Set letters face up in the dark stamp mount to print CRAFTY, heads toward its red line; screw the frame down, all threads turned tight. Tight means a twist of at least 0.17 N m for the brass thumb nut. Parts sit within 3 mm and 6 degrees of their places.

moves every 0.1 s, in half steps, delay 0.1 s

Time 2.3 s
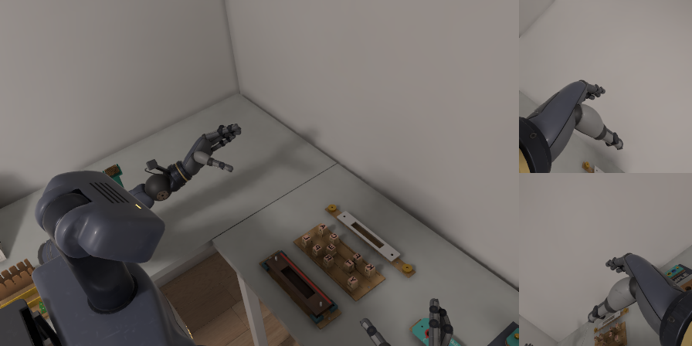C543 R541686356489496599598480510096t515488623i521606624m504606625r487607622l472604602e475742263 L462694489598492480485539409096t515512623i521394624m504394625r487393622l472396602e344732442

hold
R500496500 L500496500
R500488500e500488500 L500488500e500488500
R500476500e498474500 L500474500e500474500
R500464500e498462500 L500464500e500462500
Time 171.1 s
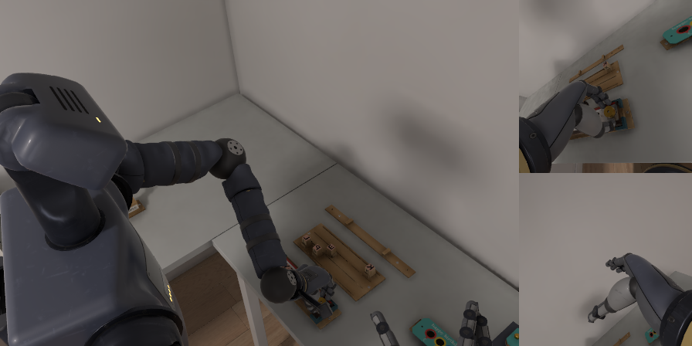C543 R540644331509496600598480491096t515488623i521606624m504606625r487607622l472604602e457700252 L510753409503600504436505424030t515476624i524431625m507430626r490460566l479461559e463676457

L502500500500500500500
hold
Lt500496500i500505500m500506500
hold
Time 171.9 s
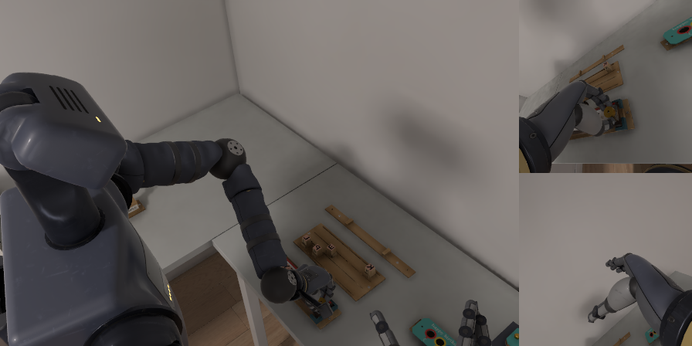C543 R540644332509496600598480491096t515488623i521606624m504606625r487607622l472604602e457700252 L510753409503600504436505424020t515472624i524436626m507437626r490460566l479461559e463676456

Lt500497499i499503499m499503498
Lt501493498i500506499m499505498r500500497l500499498
L500500500500510500500m499506498l501500497
L500500500500534500500t501493498i499506499m500506498r500500497l501499497e495476524
L500500502500562500500t500492498r500500497l501499497
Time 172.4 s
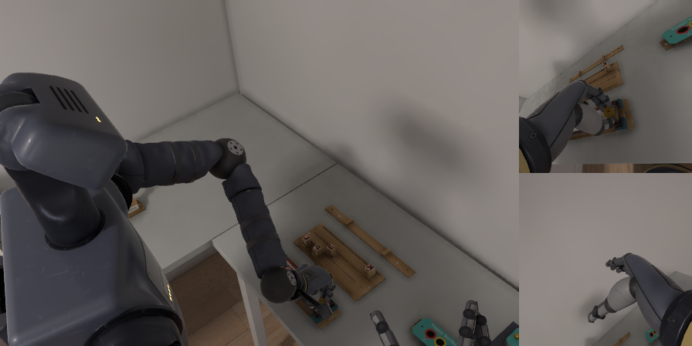C543 R540644331509496600598480491096t515488623i521606624m504606625r487607622l472604602e457700252 L510753409503600504435505424018t515471624i524437625m506438626r490460565l479461558e463676457

L500500502500588500500r500500497e481442555
L500500502498602500500m500503499r500500497l500500498
L500500502498608500500r500500497l500500498
L500500502498608500500t500491498m500503499l500500498e461452549
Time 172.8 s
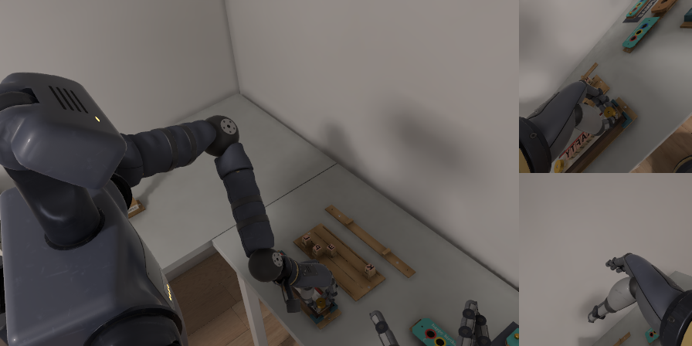C543 R539644332509496600598480491096t515488623i521606624m504606625r487607622l472604602e457700252 L510754409505600502403505475017t515470624i523437626m506440625r490460561l479460554e459665467

L500500502498608500500t500490497i499506498m500504498r500499497l500499498
L500500500498608498500i499507498
L502500500498608498500l500499499
L504500499498608500500r499499499l500499499
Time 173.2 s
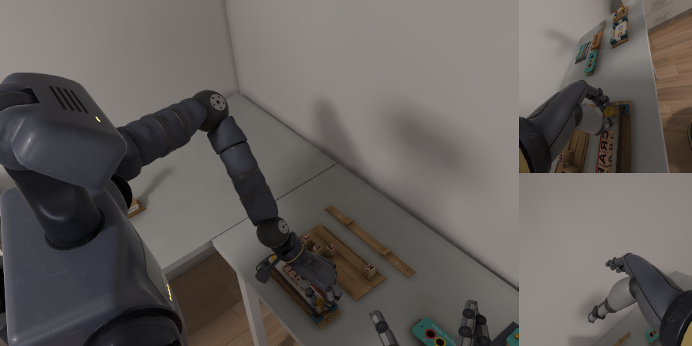C543 R539644332509496600598480491096t515488623i521606624m504606625r487607622l472604602e457700252 L510754410505600498415505553016t515469624i523437626m506440625r490459557l479459552e456653474

L502500500498608502500e565464448
L502498498498608500500e551498450
L502498498500608500500t499490498m500504499r500498499e534530458
Re499504506 L502500498500608500500e526556458
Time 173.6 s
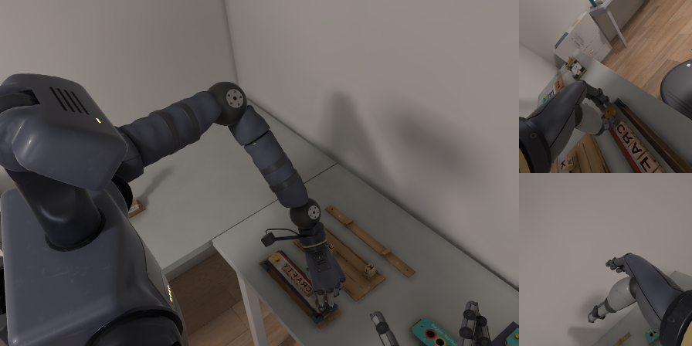C543 R540644331509496600598480491096t515488623i521606624m504606625r487607622l472604602e457700252 L511754409502600494479506598016t515470624i524437626m506440625r490458557l478458551e468645464

L500500500500606502500e526566450
L500500498500606502500e526570439
L500500498502608502500e530562428
L500500500502602500500
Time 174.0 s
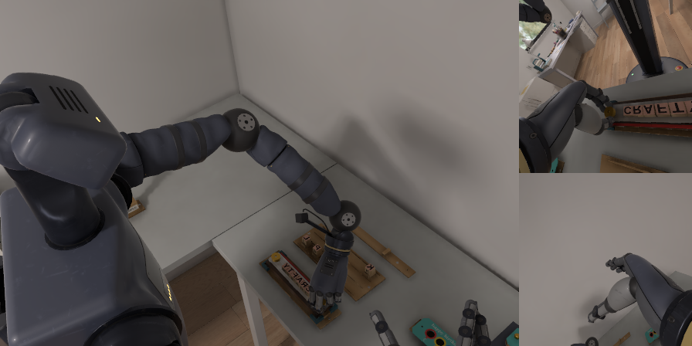C543 R539644332509497600598480491096t515488623i521606624m504606625r487607622l472604602e457700253 L511754409497600495556506583016t515469624i524437626m506440626r490457556l478458551e474658454

L500500500500584500500
L500500500500560502500
L500500500500532502500
hold
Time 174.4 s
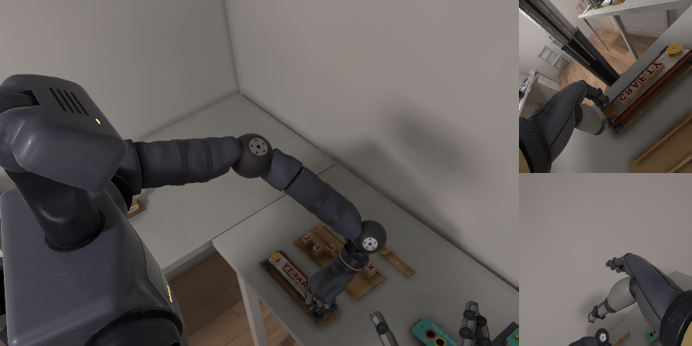C543 R539644331509496600598480491096t515488623i521606624m504606625r487607622l472604602e457700253 L511753409495600497594506535016t514469624i524436626m506439626r490457556l478458551e480663440

hold
hold
L500500502502492500500t500495499i500505499m500503499
L498500502502480500500t500499500i500501500m500501500
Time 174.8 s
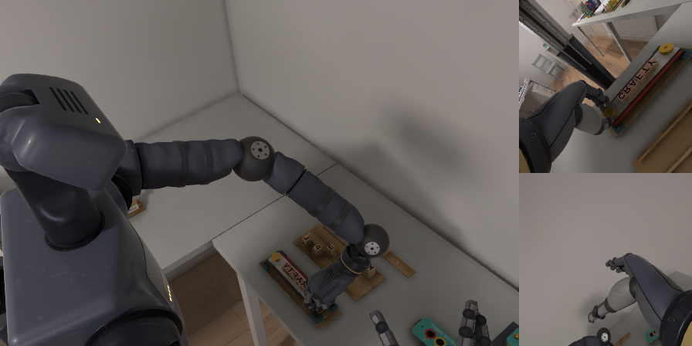C543 R539644331509496600598480491096t515488623i521606624m504606625r487607622l472604602e457700253 L511753409494600498595506530016t514469624i524436626m506439626r490457556l478458551e481663439

L499500504500456500500t500501500i500499500m500499500
L499500504500430498500t500502500i499497500m500498500
L499500504500406498500t501503500i499496500m500497500
L498500502500388500500t501506500i500494500m500493499r500501501l500501501
